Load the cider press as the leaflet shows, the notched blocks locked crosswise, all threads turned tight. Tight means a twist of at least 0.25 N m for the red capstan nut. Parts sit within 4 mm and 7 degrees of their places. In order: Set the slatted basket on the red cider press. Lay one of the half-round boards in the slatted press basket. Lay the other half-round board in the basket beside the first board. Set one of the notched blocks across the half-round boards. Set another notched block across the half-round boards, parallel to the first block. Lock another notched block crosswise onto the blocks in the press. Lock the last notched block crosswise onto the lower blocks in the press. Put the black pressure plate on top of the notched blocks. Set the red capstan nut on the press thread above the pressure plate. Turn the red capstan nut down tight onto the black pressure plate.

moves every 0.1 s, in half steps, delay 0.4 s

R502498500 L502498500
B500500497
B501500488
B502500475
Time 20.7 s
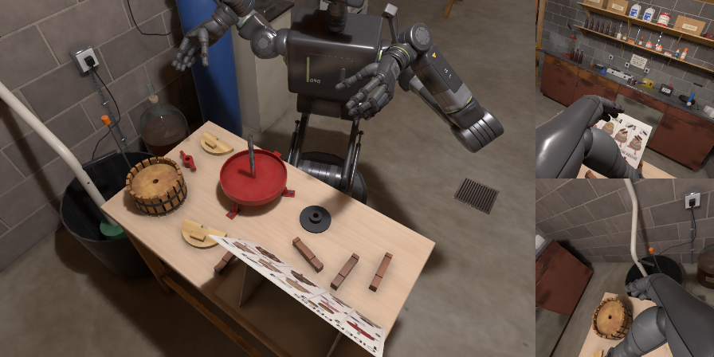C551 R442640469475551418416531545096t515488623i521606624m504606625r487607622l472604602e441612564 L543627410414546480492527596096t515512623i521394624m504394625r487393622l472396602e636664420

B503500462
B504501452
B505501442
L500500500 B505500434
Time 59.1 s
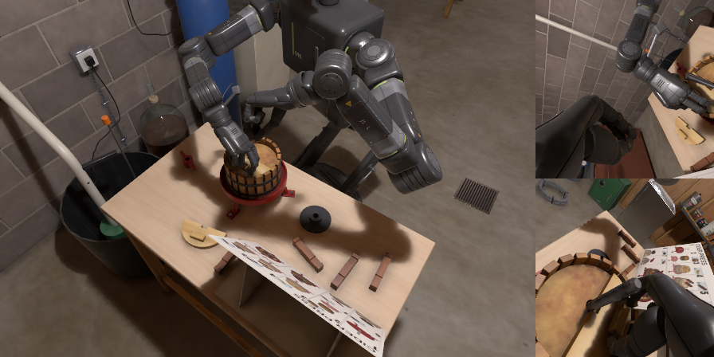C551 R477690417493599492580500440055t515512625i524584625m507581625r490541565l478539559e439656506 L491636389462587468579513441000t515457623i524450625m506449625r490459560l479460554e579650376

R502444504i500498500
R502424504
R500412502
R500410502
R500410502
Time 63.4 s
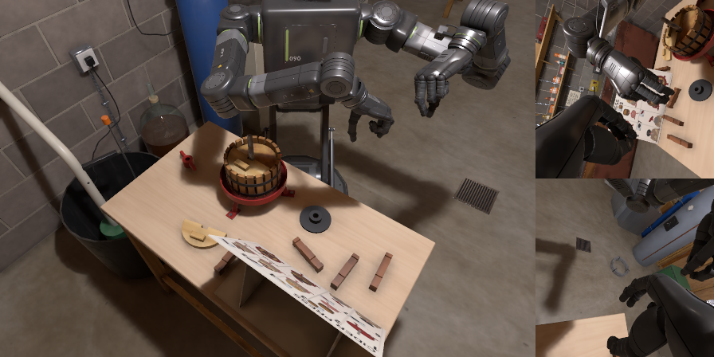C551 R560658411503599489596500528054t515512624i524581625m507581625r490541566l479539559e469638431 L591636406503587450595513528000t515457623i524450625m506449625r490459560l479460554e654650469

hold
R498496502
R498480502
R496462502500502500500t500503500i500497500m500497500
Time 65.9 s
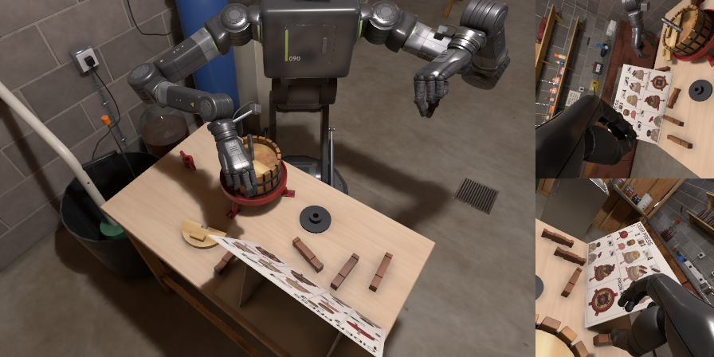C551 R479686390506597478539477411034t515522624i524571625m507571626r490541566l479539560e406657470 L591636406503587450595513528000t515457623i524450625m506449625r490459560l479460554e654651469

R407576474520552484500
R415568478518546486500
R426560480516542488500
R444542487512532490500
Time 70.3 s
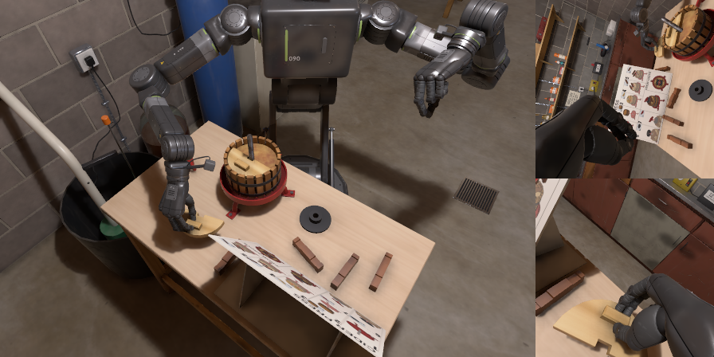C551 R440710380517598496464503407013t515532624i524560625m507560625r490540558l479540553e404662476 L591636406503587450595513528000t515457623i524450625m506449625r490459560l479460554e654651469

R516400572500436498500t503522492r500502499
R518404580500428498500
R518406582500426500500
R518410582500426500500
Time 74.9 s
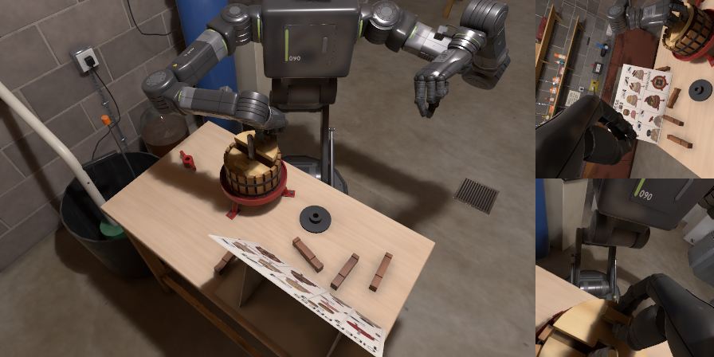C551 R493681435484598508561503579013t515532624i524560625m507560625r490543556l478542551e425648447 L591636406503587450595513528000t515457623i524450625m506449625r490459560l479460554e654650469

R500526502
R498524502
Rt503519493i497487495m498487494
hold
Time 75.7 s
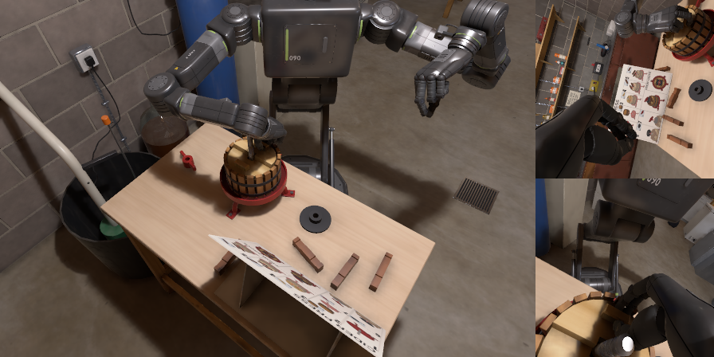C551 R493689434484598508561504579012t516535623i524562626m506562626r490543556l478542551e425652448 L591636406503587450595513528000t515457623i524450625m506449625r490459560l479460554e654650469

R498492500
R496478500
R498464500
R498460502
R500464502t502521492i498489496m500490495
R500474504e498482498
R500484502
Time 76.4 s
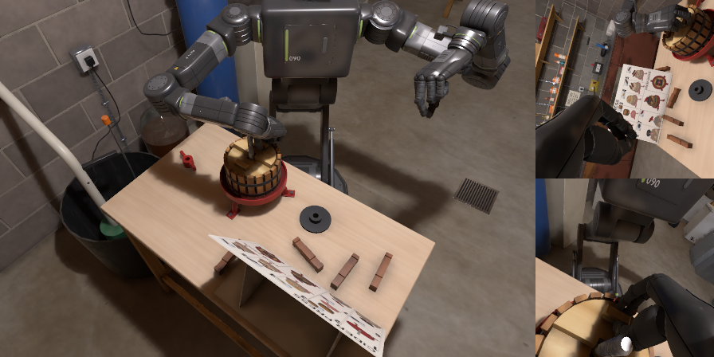C551 R492687434484598508561503579013t516533624i524561625m505560626r490543556l478542551e425651448 L591636406503587450595513528000t515457623i524450625m506449625r490459560l479460554e654650469

R498494502
hold
hold
hold
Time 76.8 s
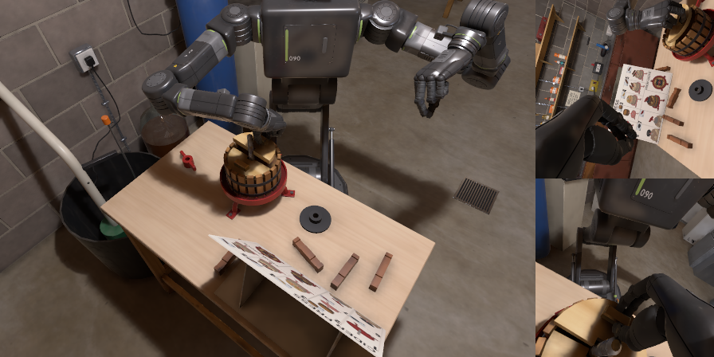C551 R492681434484598508561503579013t516532624i523560625m506559625r490543556l478542551e425648447 L591636406503587450595513528000t515457623i524450625m506449625r490459560l479460554e654650469

R498504502504494496500t501521493
R498512504508490492500
R498518504508490494500
R498522502
R498526502
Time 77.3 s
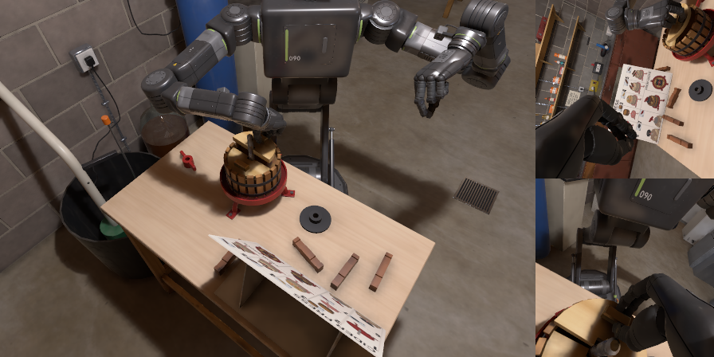C551 R492680434485598509561503579013t516532624i523560625m506559625r490543556l478542551e425647447 L591636406503587450595513528000t515457623i524450625m506449625r490459560l479460554e654650469

R498530502
R498528502
R498522502
R500512502t500522492i499489496
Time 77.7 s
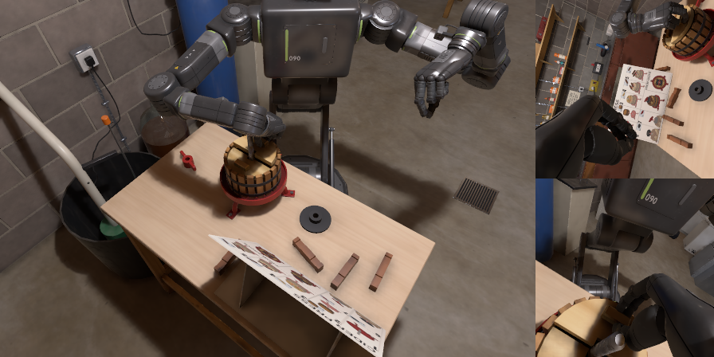C551 R492684434487598512556497583013t516532624i523560625m506559625r490543556l478542551e426650447 L591636406503587450595513528000t515457623i524450625m506449625r490459560l479460554e654650469

R500504502
hold
R498500502
hold
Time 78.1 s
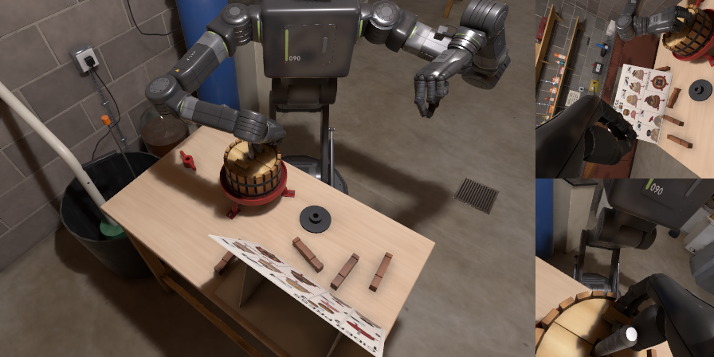C551 R492690434487598512556497583013t516532624i523560625m506559625r490543556l478542551e426653448 L591636406503587450595513528000t515457623i524450625m506449625r490459560l479460554e654650469

Rt500511497i499495498m500495498
Rt501500500i499500500m500499500
Rt500499500i500501500m500501500
Rt500499500i500501500m500502500
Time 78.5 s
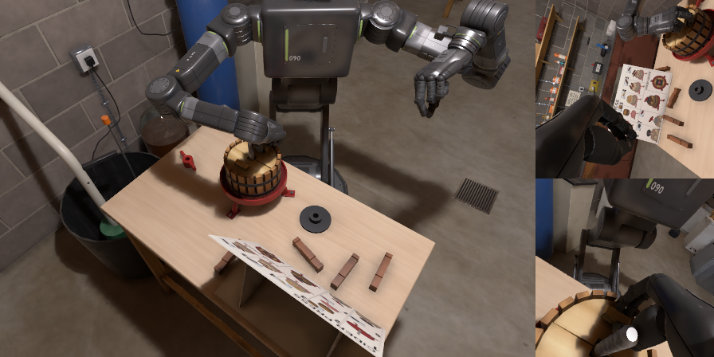C551 R492690434487598512556497583013t515532624i524560625m506559625r490543556l478542551e426653448 L591636406503587450595513528000t515457623i524450625m506449625r490459560l479460554e654650469

Rt500499500i500502500m500503500
Rt500498500i500503500m500503500
Rt500496499i500505500m500507500r500498504l500499502
Rt499495500m500508501r500499503l501498505
Rm500507501r500498507l500499504
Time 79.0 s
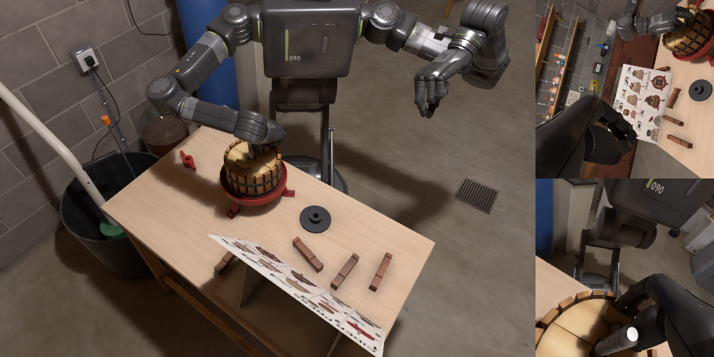C551 R492690434487598512556497583017t516530624i524562625m506561625r490543556l478542551e426653448 L591636406503587450595513528000t515457623i524450625m506449625r490459560l479460554e654650469

Rt500500501m500505501r500500504
Rt500501500r500500504l500500502
Rt500501500m501505501r500500502
Rr500500502
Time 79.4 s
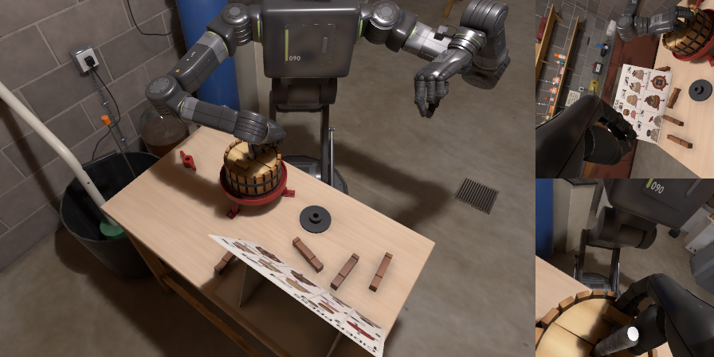C551 R492690434487598512556497583026t515526624i523566625m506566624r490542559l478540555e426653448 L591636406503587450595513528000t515457623i524450625m506449625r490459560l479460554e654650469

Rl500500502
Rm500504502r500499501
R500496504r500499501l501500501 L496498502
R500482504m500503502r500499501l501500501 L484502502500500502500
R500462502 L466508497500500504500
R498436502m500501500l500499501 L440518493502500508500
R498418502m500498499e498446490 L416526488502500512500
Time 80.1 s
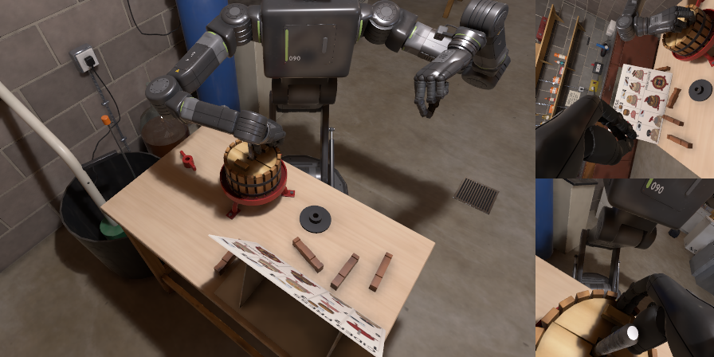C551 R492690434487598512556497583026t515526624i523567625m507568625r490541565l478540558e426653448 L591636406503587450595513528000t515457623i524450625m506449625r490459560l479460554e654650469

R496408500500502500500m500497499e496428490 L398532488502500514500
R492406494498504500500t500497500i500504500m500501499e494434496 L390534487502500514500
R478416479494514498500t500496500e484454508 L388534487504498516500
R461432463488524494500e469466521 L388534487502498516500
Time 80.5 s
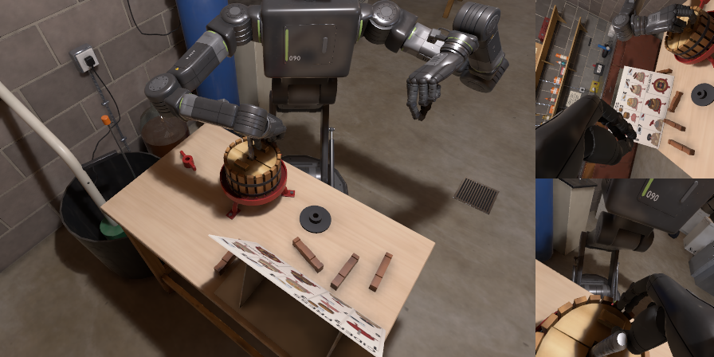C551 R492683434487598512556497583028t515526624i523567625m507571626r490540566l479539559e426651447 L585638405500587451595516529000t515457623i524450625m506449625r490459560l479460554e651652466

R441464443482536492500 L388536485502500516500
R426494426476544489500 L388534485502500516500
R420522420474550489500 L396532487504500514500
R422536418472550489500 L410528490502500512500
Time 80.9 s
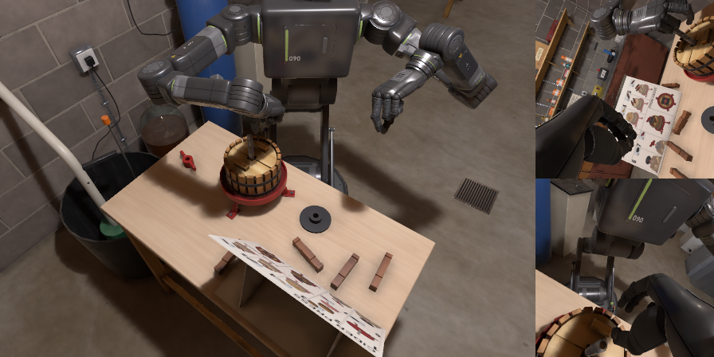C551 R491665432488599510559499580031t515524624i523570625m507570625r490540566l478539560e424638446 L563645402492588453592525530000t515457623i524450625m506449625r490459560l479460554e641658456

R428544418474552489500 L432520492500500510500
R434550416478552489500e467518541 L458514495500500506500
R444558417482554490500e477520531 L482506498500500504500
R452568415486554490500e485526524
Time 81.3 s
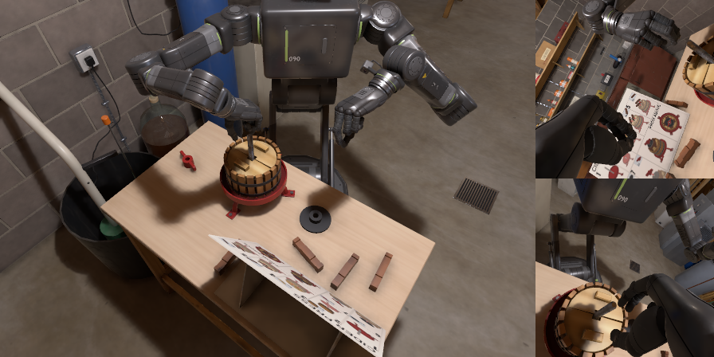C551 R478663417497600498580504560034t515522624i524571625m507571625r490540566l478539560e414637455 L541652399483587455589533531000t515457623i524450625m506449625r490459560l479460554e628666447

R464576417492554488500e498534508 L502498502
R474582417498554486500e506536498
R486590422502552484500e516540486
R496594424506550484500e527542479
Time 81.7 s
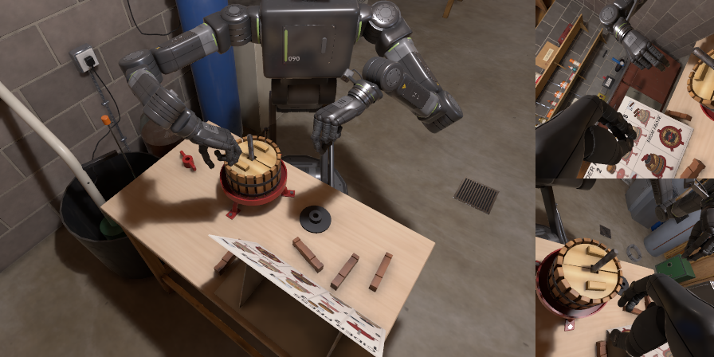C551 R464673400501599484597504526034t515522624i523571625m507571625r490540566l478539560e407641464 L530656397479587455587537531000t515457623i524450625m506449625r490459560l479460554e621669445

R504598426510550482500e537546471
R508596430512548482500e545546465
R508590436510542484500e547546465
R507578444508538486500e547540467
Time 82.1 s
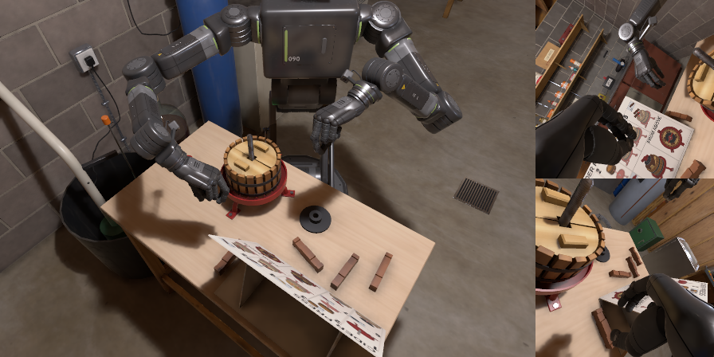C551 R457690383503598482599495489034t515522624i523571625m507571625r490540566l478539560e408648464 L530656397478587455587538531000t515457623i524450625m506449625r490459560l479460554e620670445

R509558460506528488500
R509538474504520492500
R506518488502510496500
hold
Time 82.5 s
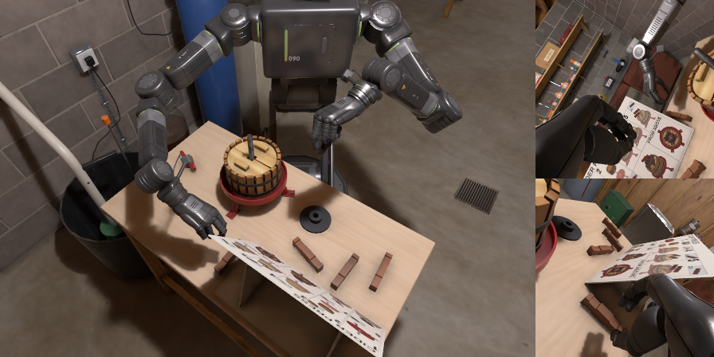C551 R457709368510599488589486456034t515522624i523571625m507571625r490540566l478539560e416657457 L530656397478587455587538531000t515457623i524450625m506449625r490459560l479460554e621670445

hold
hold
hold
hold
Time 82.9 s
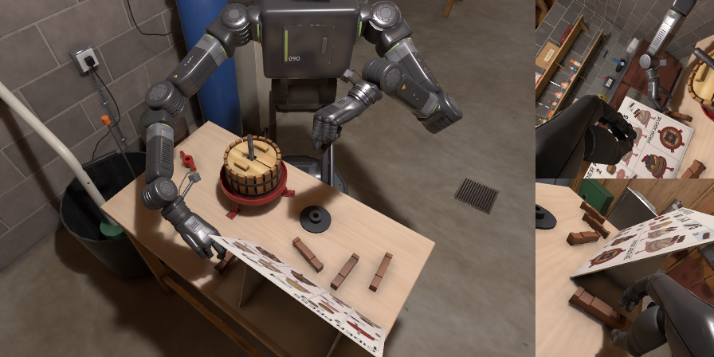C551 R458719362514598490580483443034t515522624i523571625m507571625r490540566l478539560e422662454 L530656397478587455587538531000t515457623i524450625m506449625r490459560l479460554e621670445

R506496500 L504498502
hold
L504498502
hold
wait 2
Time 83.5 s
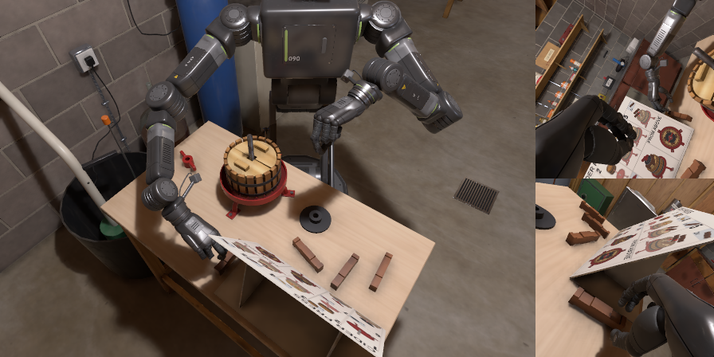C551 R458719362514598490580482443034t515522624i523571625m507571625r490540566l478539560e422662453 L530656397478587455587538531000t515457623i524450625m506449625r490459560l479460554e621670445

R510510494t500501500
R520524488
R526536485
R522538485t500503500i500498500m500498500
R514538490t500505500i500496500m500496500
R506534498t500505500m500496500
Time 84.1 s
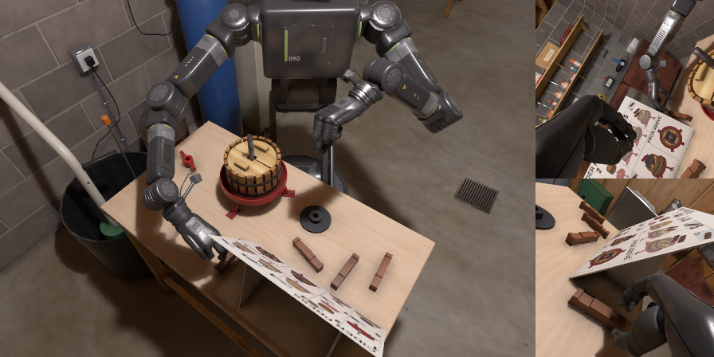C551 R459719361514598490580482443034t515522624i523571625m507571625r490540566l478539560e423662453 L530656397478587455587538531000t515457623i524450625m506449625r490459560l479460554e621670445

R500520502t500504500i500496500m500496500
Rt500504500i500496500m500496500
R500496502t500504500i500496500m500496500
Rt500504500i500496500m500496500
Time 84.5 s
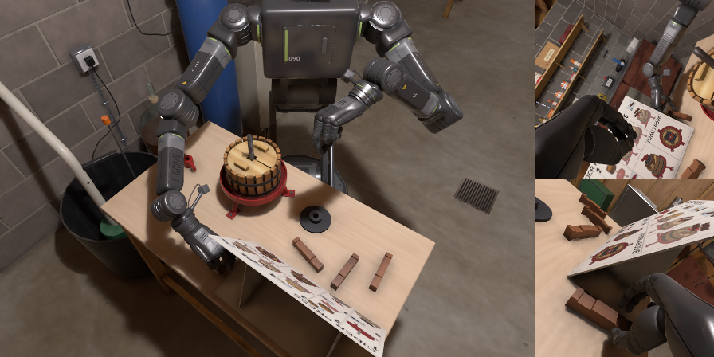C551 R463727358515598490580483443029t515525624i523569625m507569625r490540566l478539560e431666449 L530656397478587455587538531000t515457623i524450625m506449625r490459560l479460554e621670445

Rt500499500i500496500m500495500
Rt500504499i500499500m500499500
Rt501514496i499496499m499496498r500500498l501501498
Rt502523492i499493497m499493496r500500497
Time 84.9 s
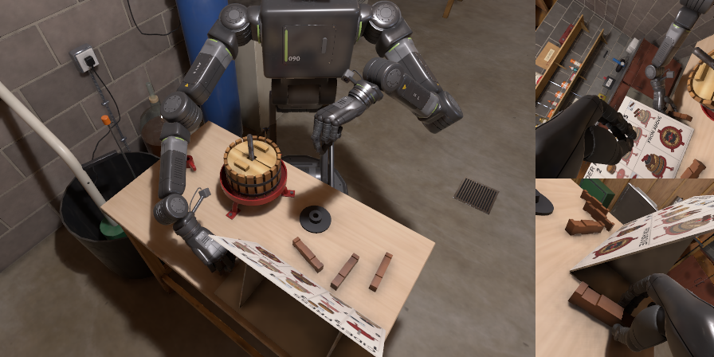C551 R463730358515598490580482443019t515530625i524564625m507564625r490540566l478539560e433667449 L530656397478587455587538531000t515457623i524450625m506449625r490459560l479460554e621670445

Rt502523491i499490496m499490495r500500497l501500497
Rt502522492i498489496m500489495r500500497l501500497
Rr500500497
R502488502r500500497l500500498
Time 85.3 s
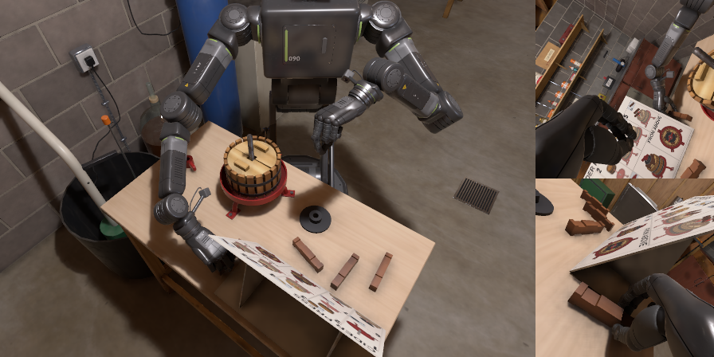C551 R463730358514598490580483443017t515531624i524563626m506563625r490540565l479539559e433667449 L530656397478587455587538531000t515457623i524450625m506449625r490459560l479460554e621670445

R502470502r500500497l500500498
R496446510
R483422526r500501497l500501498e439462525
R473404543
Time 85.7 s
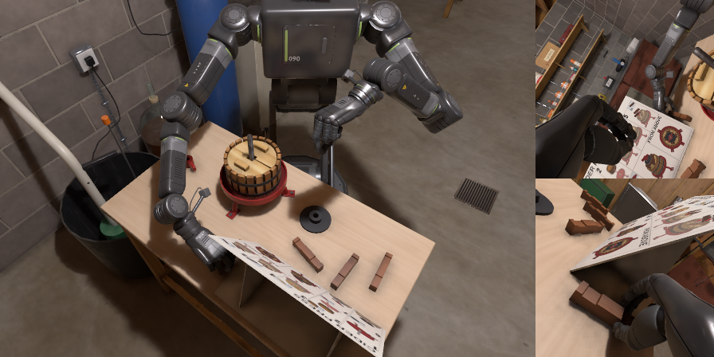C551 R463730358514598490580483443015t515533624i523563625m507563625r490540561l479540556e432667449 L530656397478587455587538531000t515457623i524450625m506449625r490459560l479460554e621670445

R467394553502500500500
R467394557502500500500r499501499l500501499
R465392557
R465390557500502500500
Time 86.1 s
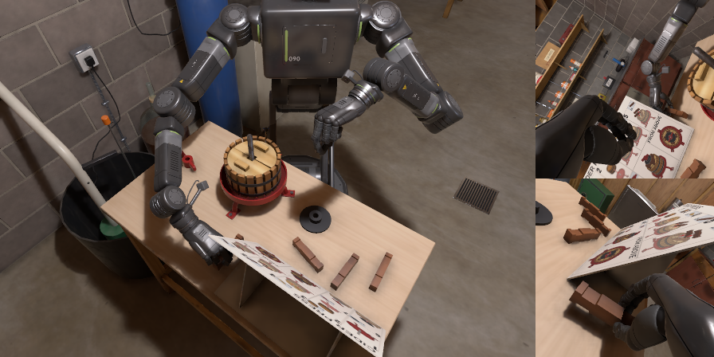C551 R462721360514598490580483443015t515533624i523563625m507562625r490540558l479540553e426663452 L530656397478587455587538531000t515457623i524450625m506449625r490459560l479460554e621670445

R465390559r500502499l500501499e451450551
R473392561e457450553
R480392566502500500500e463454551
R500396570502502498500e469462549
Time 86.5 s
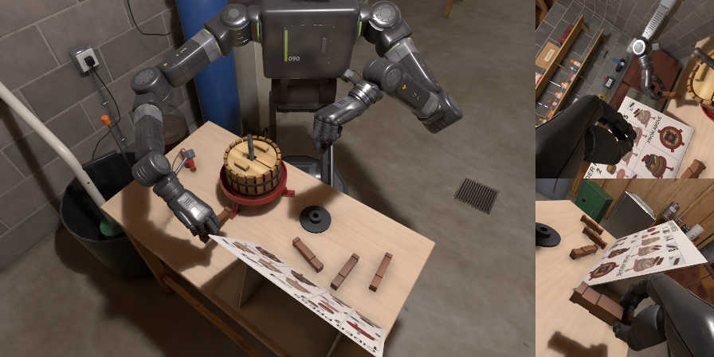C551 R455700371514599490580483442015t515533624i523563625m507562625r490541557l478541552e410654462 L530656397478587455587538531000t515457623i524450625m506449625r490459560l479460554e621670445

R522404575
R548416577502502500500
R572434576
R592454570
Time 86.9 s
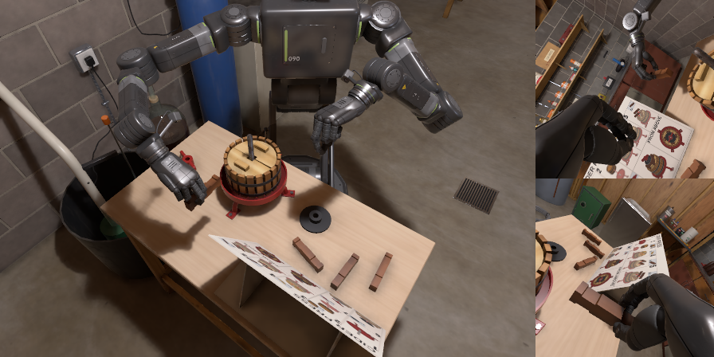C551 R448679383513599490579483442015t515533624i523563625m507562625r490543556l478542551e401644474 L530656397478587455587538531000t515457623i524450625m506449625r490459560l479460554e621670445

R602472564
R607486561
R609500561500502500500e508490480
R593522552
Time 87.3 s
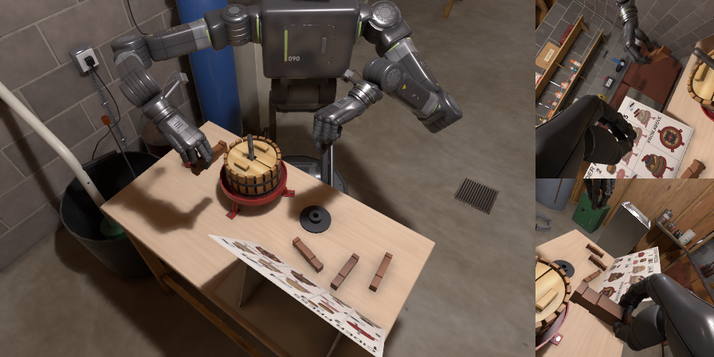C551 R456662398513599490578483440015t515533624i523563625m507562625r490543556l478542551e397638482 L530656397478587455587538531000t515457623i524450625m506449625r490459560l479460554e621670445

R567550538
R539574523502500498500
R518586512
R504578504
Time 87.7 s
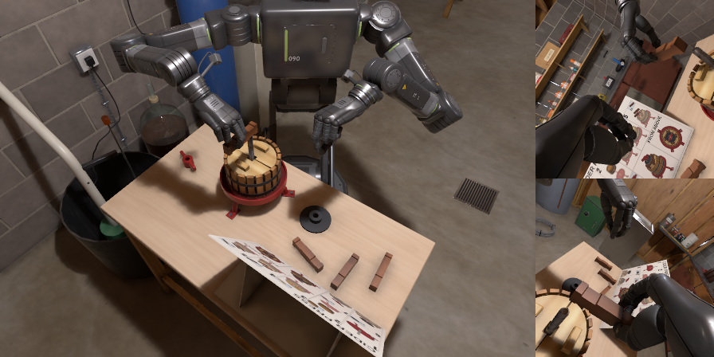C551 R477659410513599490578484440015t515533624i523563625m507562625r490543556l478542551e398637480 L530656397478587455587538531000t515457623i524450625m506449625r490459560l479460554e621670445

R500560502
R500536502
hold
hold
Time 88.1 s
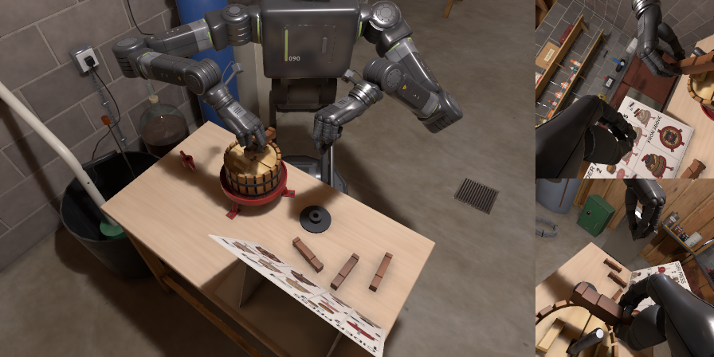C551 R487673415513599491578484439015t515533624i523563625m507562625r490543556l478542551e398640478 L530656397478587455587538531000t515457623i524450625m506449625r490459560l479460554e621670445

Rt501521493i499489497
hold
R502498502
R502502500504498502500t501518494i499491497m499491497
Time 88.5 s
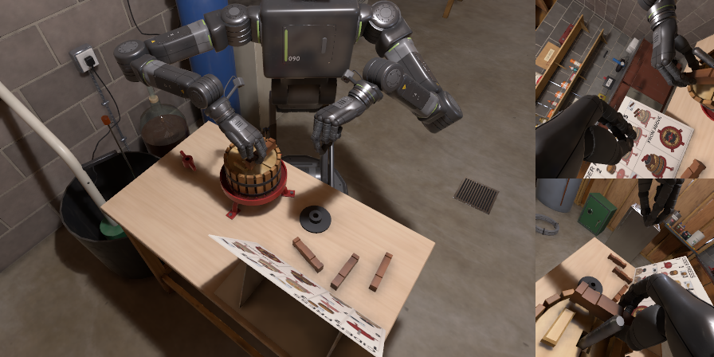C551 R486682415513599491578484439015t515533624i523563625m507562625r490543556l478542551e398643480 L530656397478587455587538531000t515457623i524450625m506449625r490459560l479460554e621670445

R504508500506496504500t501516495i499493498m499492498
R504514498t501514496i500494498m499493498
R502520502t501512496i500495498m499494497
R500520504t500510497i500496499m500495498
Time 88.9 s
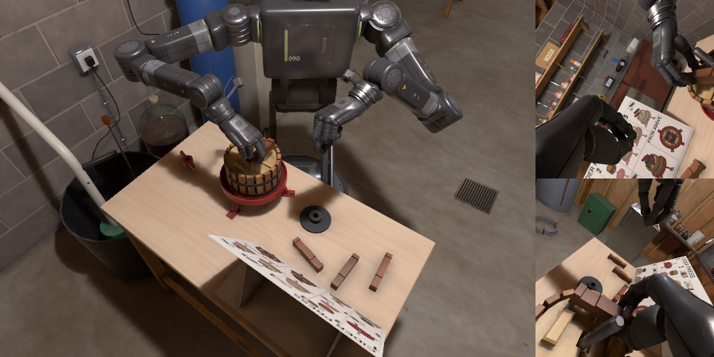C551 R486682415513599491578484439015t515532624i523562625m507562625r490543556l478542551e398643480 L530656397478587455587538531000t515457623i524450625m506449625r490459560l479460554e621670445

R498516504t500509497m500496498
R500512504t501511497m500495498
R500508504
Rt501512496i499495498
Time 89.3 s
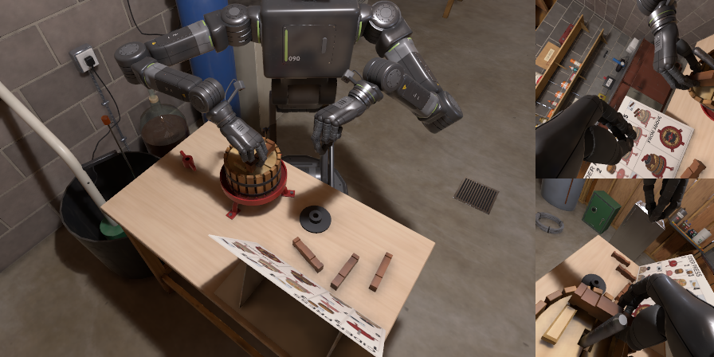C551 R487685415512599494579487440016t515532624i524562625m506562625r490543556l478542551e399644478 L530656397478587455587538531000t515457623i524450625m506449625r490459560l479460554e621670445

hold
R502498502
Rt501515496i499493498m500493498
Rt502518495i498492498m499491497
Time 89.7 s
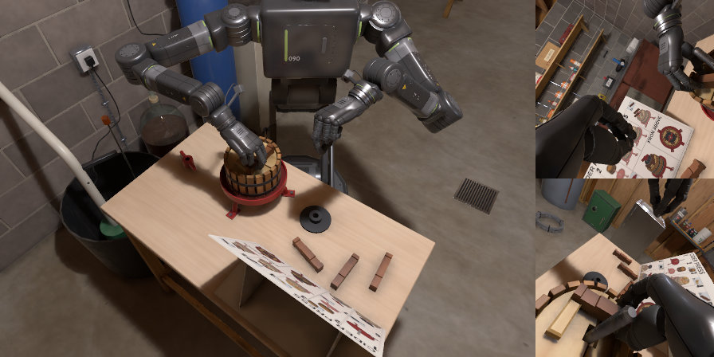C551 R486688415512599494579487440016t515532624i524562625m506563625r490543556l478542551e399645479 L530656397478587455587538531000t515457623i524450625m506449625r490459560l479460554e621670445

Rt501509498i499496499m500496499
Rt500499500i501500500m500500499
Ri501501500m500501500
Rt500498500i500502500m500502500
Rt500498500i500502500m500502500
Rt500497500i500503500m500503500
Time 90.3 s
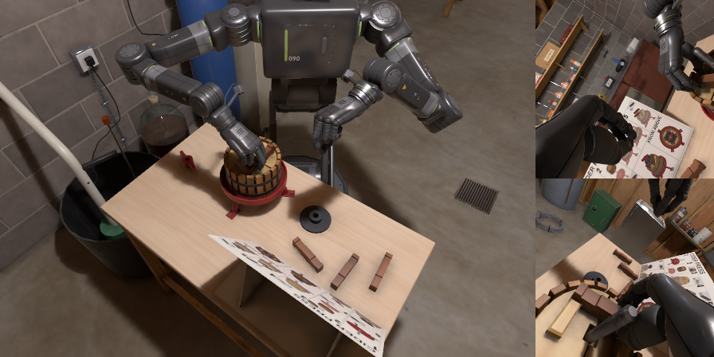C551 R486688416512599494579487440016t515532624i523563625m506563625r490543556l478542551e399645479 L530656397478587455587538531000t515457623i524450625m506449625r490459560l479460554e621670445

Rt500497500
Rt500497499m500502500
hold
hold
hold
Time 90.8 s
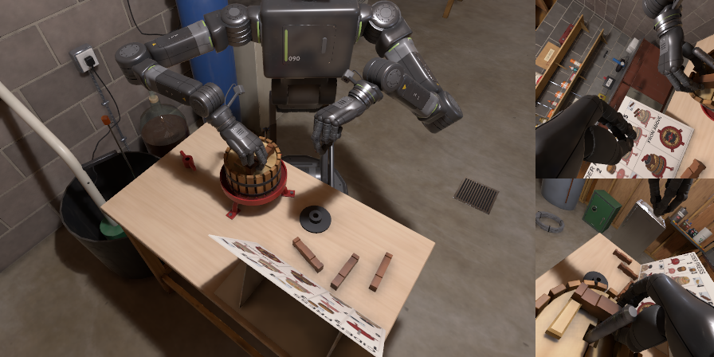C551 R486688416512599494579487440022t515528625i524565625m506566625r490543556l478542551e399645479 L530656397478587455587538531000t515457623i524450625m506449625r490459560l479460554e621670445

hold
R502484502t501500500
R502466502
R502442502r500499501l500499501e500478496
R500426502t500500501r500499502l501498504e500470494
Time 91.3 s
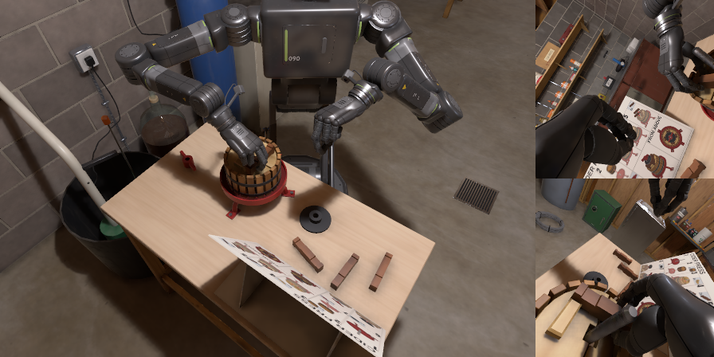C551 R486688416512599494579487440027t514526624i524567625m506568625r490543556l478542551e399645479 L530656397478587455587538531000t515457623i524450625m506449625r490459560l479460554e621670445

R500412502i499501500r500498506l500499503
R502408502502500500500m500501500r500499504l501498505
R502410502l500500503
R502418502r500498503l500500503
